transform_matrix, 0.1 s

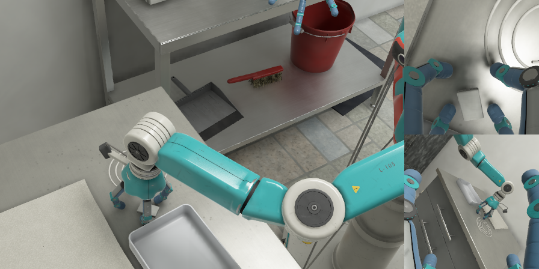R 358 -110 200, -3 100 -7, 100 3 2, 126, tips 0 -73 123, 72 0 123, 0 72 123, -72 0 123. L 592 391 16, 15 -3 -99, 50 -86 10, 57, tips 0 35 124, 35 0 123, 0 -35 123, -35 0 122. Camera 360 944 887, 13 -65 -75, -97 -25 4
right matrix: -0.023 0.999 -0.028 0.358 0.069 0.029 0.997 -0.110 0.997 0.021 -0.070 0.200; gripper: 0.126; thumb: 0.000 -0.073 0.123; index: 0.072 0.000 0.123; middle: 0.000 0.072 0.123; ring: -0.072 0.000 0.123
left matrix: 0.853 0.501 0.147 0.592 0.510 -0.859 -0.035 0.391 0.109 0.104 -0.989 0.016; gripper: 0.057; thumb: 0.000 0.035 0.124; index: 0.035 0.000 0.123; middle: 0.000 -0.035 0.123; ring: -0.035 0.000 0.122

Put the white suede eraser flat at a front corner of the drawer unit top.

right matrix: -0.023 0.999 -0.028 0.359 0.069 0.029 0.997 -0.110 0.997 0.021 -0.070 0.200
left matrix: 0.853 0.501 0.146 0.592 0.511 -0.859 -0.036 0.391 0.108 0.105 -0.989 0.011; index: 0.036 0.000 0.123; middle: 0.000 -0.036 0.123; ring: -0.036 0.000 0.123
